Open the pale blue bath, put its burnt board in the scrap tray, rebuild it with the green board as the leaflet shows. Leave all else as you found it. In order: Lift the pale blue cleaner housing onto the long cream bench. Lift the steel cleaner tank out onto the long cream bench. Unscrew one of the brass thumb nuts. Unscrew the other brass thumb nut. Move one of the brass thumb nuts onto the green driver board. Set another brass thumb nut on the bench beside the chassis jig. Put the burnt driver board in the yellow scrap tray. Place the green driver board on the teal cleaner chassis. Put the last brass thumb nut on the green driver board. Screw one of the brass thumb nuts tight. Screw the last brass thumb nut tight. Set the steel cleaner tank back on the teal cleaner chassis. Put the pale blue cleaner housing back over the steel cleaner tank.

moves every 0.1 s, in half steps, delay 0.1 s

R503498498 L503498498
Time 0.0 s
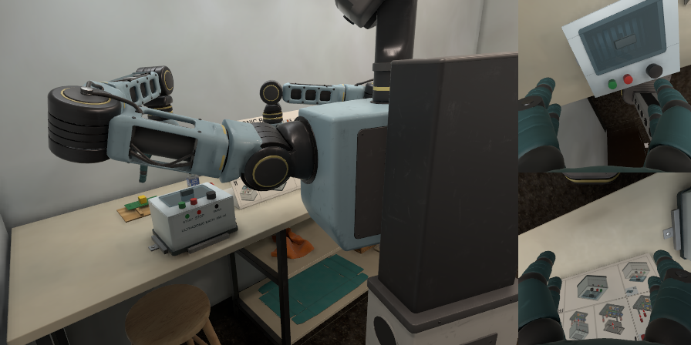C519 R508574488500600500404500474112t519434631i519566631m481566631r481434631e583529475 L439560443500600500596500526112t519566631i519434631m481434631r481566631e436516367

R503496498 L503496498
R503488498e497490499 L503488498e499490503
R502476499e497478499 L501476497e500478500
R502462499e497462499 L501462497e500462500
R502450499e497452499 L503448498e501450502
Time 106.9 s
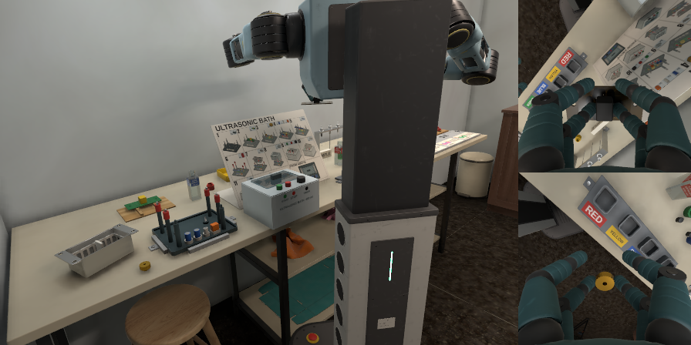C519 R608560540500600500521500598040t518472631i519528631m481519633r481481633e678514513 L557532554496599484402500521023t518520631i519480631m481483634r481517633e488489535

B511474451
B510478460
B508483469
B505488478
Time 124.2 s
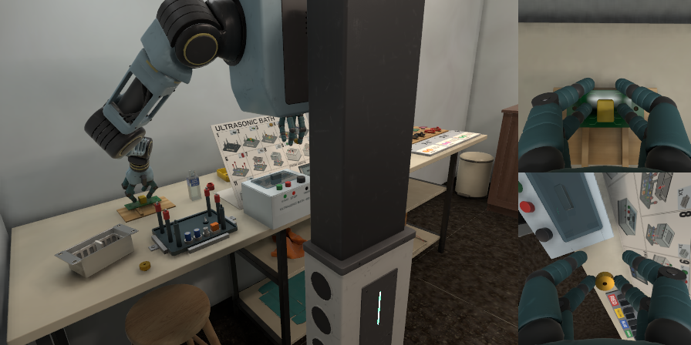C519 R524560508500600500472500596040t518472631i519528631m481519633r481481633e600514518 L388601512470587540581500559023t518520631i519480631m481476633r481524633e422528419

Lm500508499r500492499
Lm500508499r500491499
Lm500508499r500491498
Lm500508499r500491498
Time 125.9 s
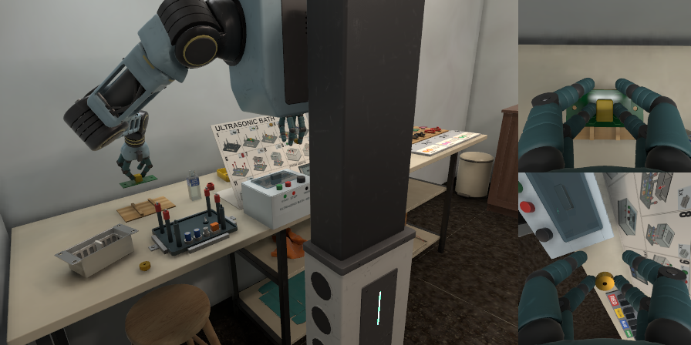C519 R524560508500600500472500596040t518472631i519528631m481519633r481481633e600514518 L388577511470586541581500559023t518520631i519480631m481483633r481517633e415521413

hold
hold
hold
hold
B499501504
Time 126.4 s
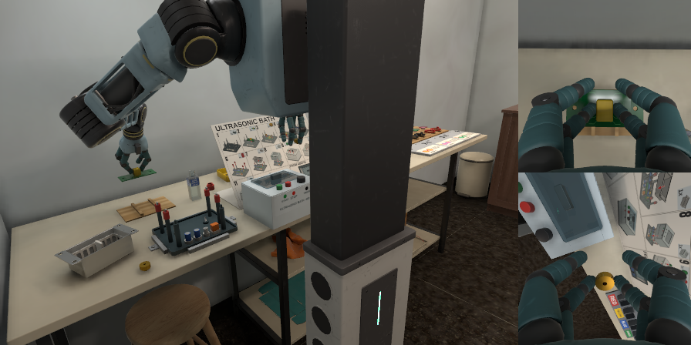C519 R524560508500600500472500596040t518472631i519528631m481519633r481481633e599514518 L388575511470587540581500559023t518520631i519480631m481483633r481517633e415520413

B494504517
B487508536
B481512552
L500496488503500499500 B478514560
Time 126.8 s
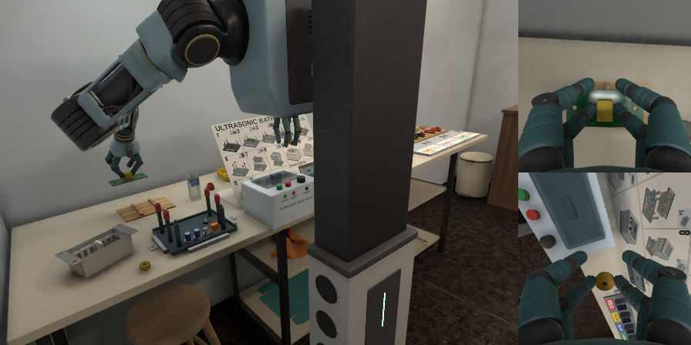C519 R516560502500600500463500593040t518472631i519528631m481519633r481481633e590514518 L380575493466587537575501566023t518520631i519480631m481483633r481517633e415520397

B477514562
B479513557
B484511546
B490507529
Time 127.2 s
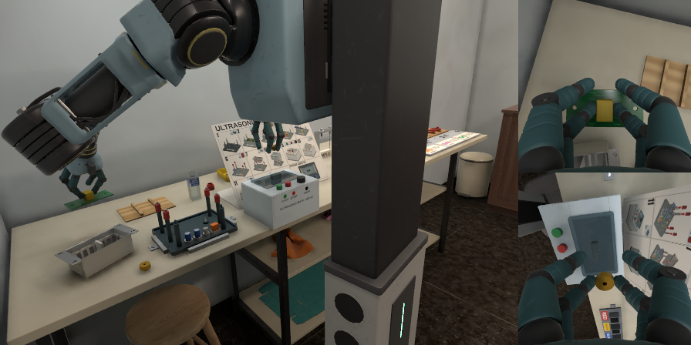C519 R503559487500600500449500586040t518472631i519528631m481519633r481481633e575514516 L370575458461586533564500577023t518520631i519480631m481483633r481517633e419520373

hold
hold
hold
hold
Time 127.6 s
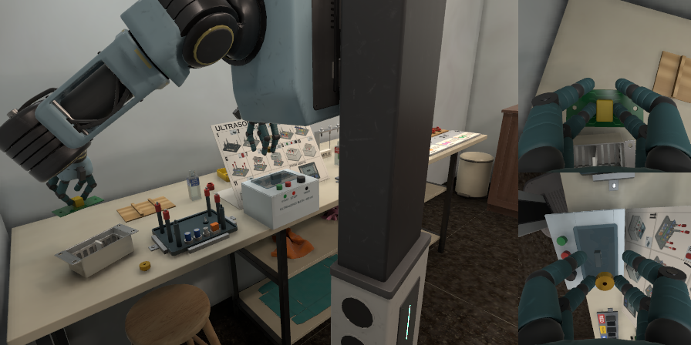C519 R500560486500600500447500585040t518472631i519528631m481519633r481481633e570514515 L369575452460586531562500579023t518520631i519480631m481483633r481517633e421520364

hold
hold
hold
hold
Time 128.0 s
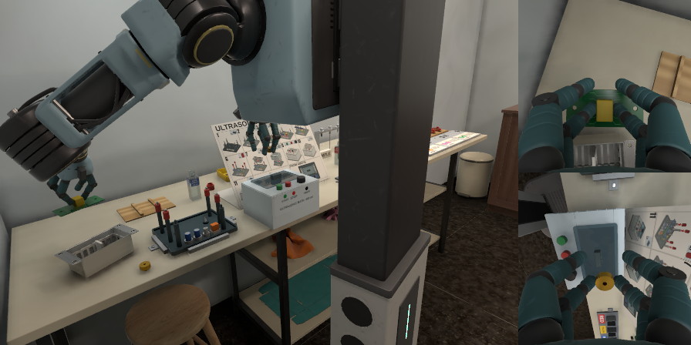C519 R500560485500600500447500585040t518472631i519528631m481519633r481481633e570514516 L369574451460586531562500579023t518520631i519480631m481483633r481517633e421520364

hold
L537496504500504500500
L572494507500508500500
L608494513500512500500
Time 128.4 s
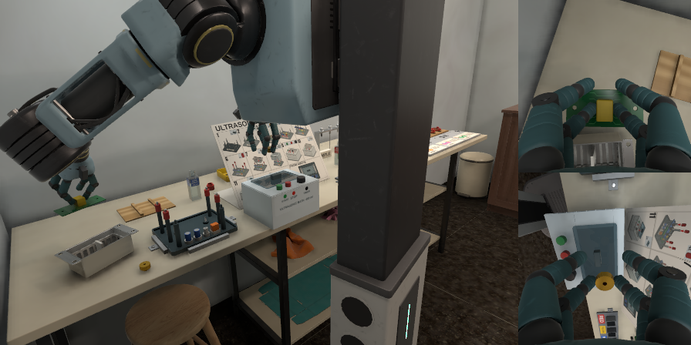C519 R500560486500600500447500585040t518472631i519528631m481519633r481481633e570514516 L373574452461586532563500578023t518520631i519480631m481483633r481517633e422521363

L628492517499514499500
L640492520499514499500
L642492522499514499500e511516500
L644492521499516499500
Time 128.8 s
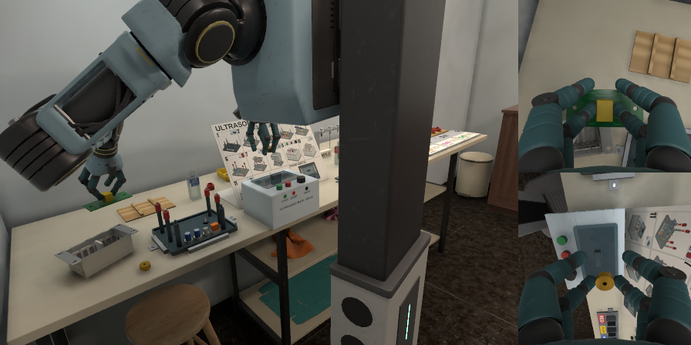C519 R500560485500600500447500585040t518472631i519528631m481519633r481481633e570514516 L391573455463586534568500573023t518520631i519480631m481483633r481517633e423523361

L644492521499516499500
L645492519499516499500
L645492519499516499500
L645492520499516499500e520528535
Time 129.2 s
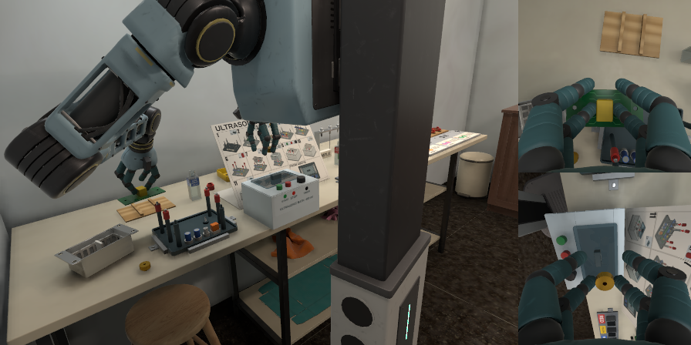C519 R500560485500600500447500585040t518472631i519528631m481519633r481481633e570514516 L417572459466587536575501566023t518520631i519480631m481483633r481517633e426528363

L640498520499514499500e521528539
L622524518499512499500
L600556513500510497500
L564590507500508497500
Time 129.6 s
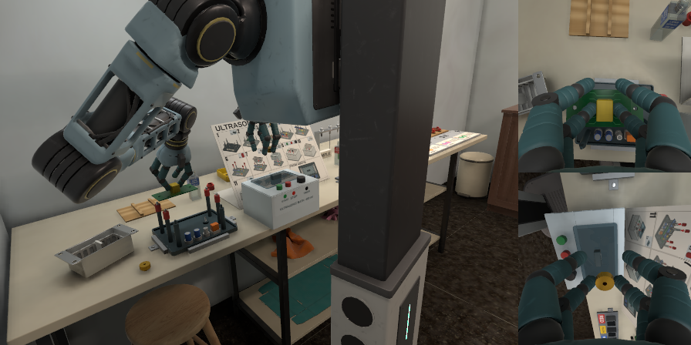C519 R501560486500600500447500585040t518472631i519528631m481519633r481481633e570514516 L436574462469587538579501562023t518520631i519480631m481483633r481517633e429531367

L534610501e530528500
L513606498
L504588496
L501556496
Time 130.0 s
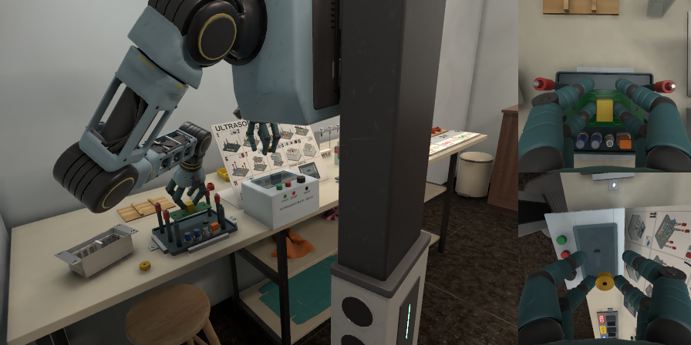C519 R500560486500600500447500585040t518472631i519528631m481519633r481481633e570514516 L441590462471588538580501559023t518520631i519480631m481483633r481517633e435536368

hold
hold
hold
hold
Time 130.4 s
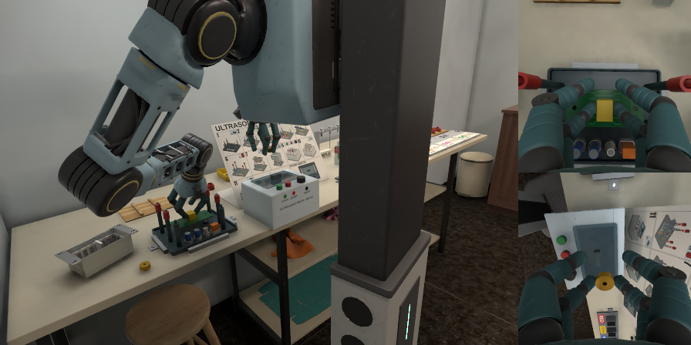C519 R501560486500600500447500585040t518472631i519528631m481519633r481481633e570514516 L442596462471588539581500559023t518520631i519480631m481483633r481517633e436538368

hold
hold
hold
L497500497
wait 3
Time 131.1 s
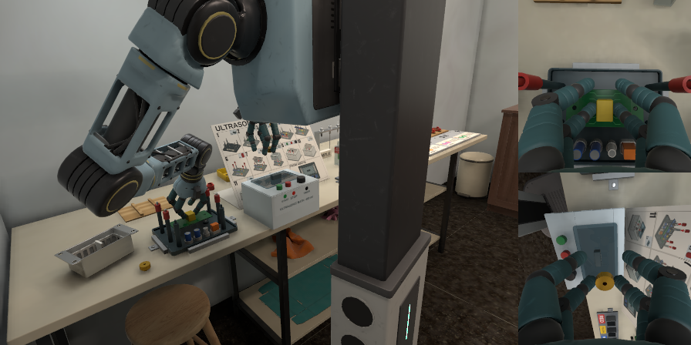C519 R501560486500600500447500585040t518472631i519528631m481519633r481481633e570514516 L441596462471588539581500559023t518520631i519480631m481483633r481517633e436538368

hold
L501500499
L501504499500500503500
L501510499
L501514499
L501516499
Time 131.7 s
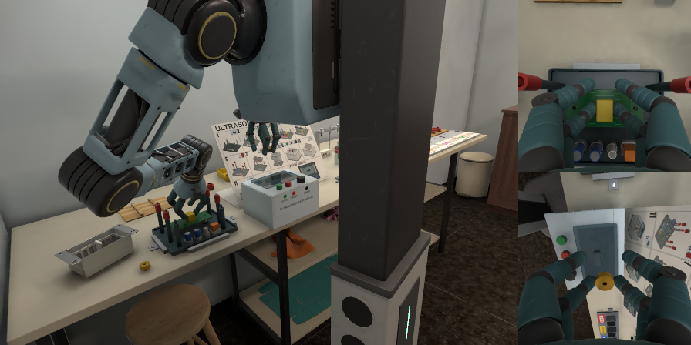C519 R501560486500600500447500585040t518472631i519528631m481519633r481481633e570514516 L441596462470587539581501559023t518520631i519480631m481483633r481517633e436538368

L501516499
L501516499
L501516499
hold
